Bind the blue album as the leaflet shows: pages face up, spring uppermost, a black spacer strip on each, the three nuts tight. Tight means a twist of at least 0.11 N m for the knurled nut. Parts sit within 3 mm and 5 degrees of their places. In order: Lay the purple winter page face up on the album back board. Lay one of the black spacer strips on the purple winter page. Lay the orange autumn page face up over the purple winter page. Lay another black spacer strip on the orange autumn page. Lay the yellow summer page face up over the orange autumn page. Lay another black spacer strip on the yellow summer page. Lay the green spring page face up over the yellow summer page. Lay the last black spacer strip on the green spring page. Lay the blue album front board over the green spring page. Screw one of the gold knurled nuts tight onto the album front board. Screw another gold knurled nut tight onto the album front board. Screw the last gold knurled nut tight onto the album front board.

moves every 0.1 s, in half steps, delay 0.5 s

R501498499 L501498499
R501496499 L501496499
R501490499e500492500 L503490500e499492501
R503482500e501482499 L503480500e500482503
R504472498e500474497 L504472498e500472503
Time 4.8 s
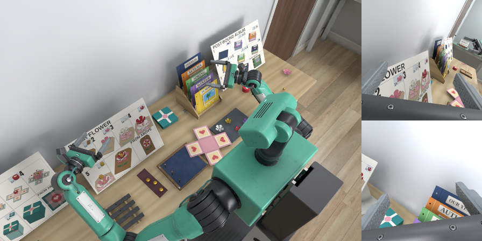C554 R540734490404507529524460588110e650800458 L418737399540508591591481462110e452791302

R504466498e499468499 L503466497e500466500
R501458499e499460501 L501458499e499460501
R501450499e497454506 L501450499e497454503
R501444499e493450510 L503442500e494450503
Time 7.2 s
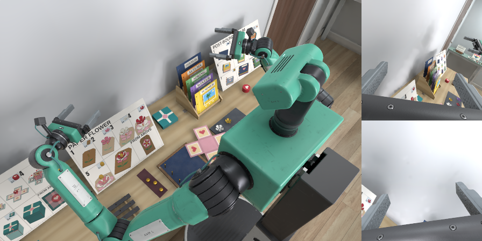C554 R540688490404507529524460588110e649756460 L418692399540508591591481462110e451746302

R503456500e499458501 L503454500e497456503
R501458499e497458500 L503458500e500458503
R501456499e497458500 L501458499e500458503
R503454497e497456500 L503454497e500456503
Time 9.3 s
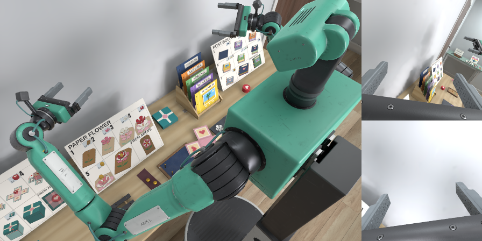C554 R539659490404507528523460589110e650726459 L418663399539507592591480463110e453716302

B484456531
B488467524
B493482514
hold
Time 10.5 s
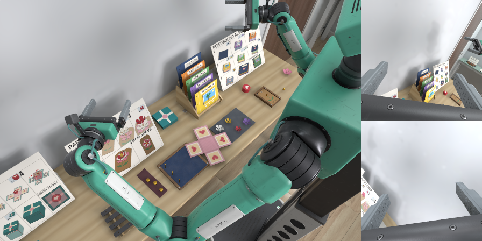C554 R550659496401507509506460591110e665726487 L449663383521507597596480481110e501716295

hold
R504514504498496496460
R506534511497494489460
R509560520497490480460
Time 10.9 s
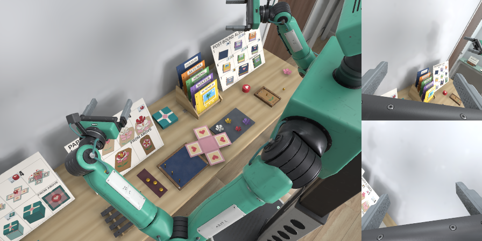C554 R551659496401507509506460591110e665726487 L450662384521508597596481481110e502716295

R509580525495484473460
R508592529494482469460
R509598531492482468470
R509602531493480466500
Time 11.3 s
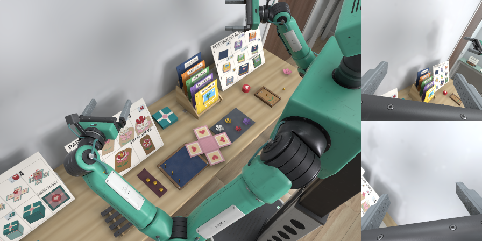C554 R550660496401508508504460592109e666725487 L449663384521508597596481481110e502716295

R511602532493480466500
R511598532493480466500e499478521
R512598531493482466500e488482522
R512598531493482466500e482482525
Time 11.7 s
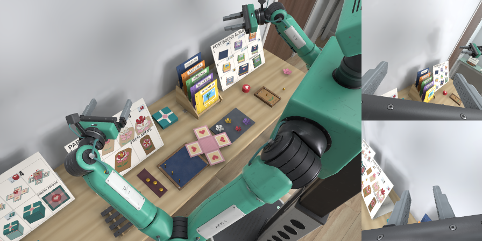C554 R551673500403522500491463592037e675720490 L450662384521508597596481481110e502716295

R514598532493480466500e475484526
R515596534493480466500e465486525
R515598534495482465500e458490524
R514596532495482465500e451494523
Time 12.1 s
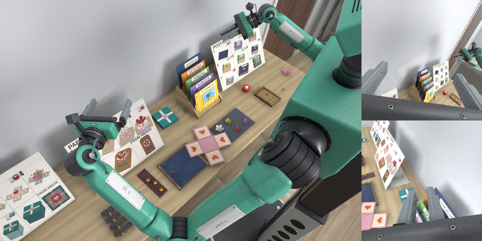C554 R553698508414547483467474591018e679714494 L449662384521508597596481481110e502716295

R514596532493482466500
R509596534494482469500
R501598534495484473500
R488596533498488479500
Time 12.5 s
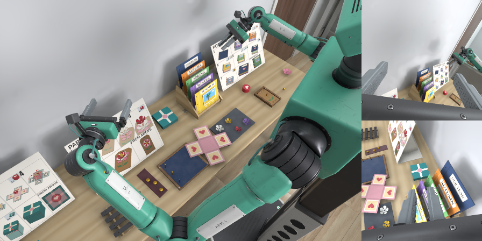C554 R555719515431565468450488586018e675711498 L450662384521508597596481481110e502716295

R478590532500492486500
R474566525
R479544516501500499500
R490520507
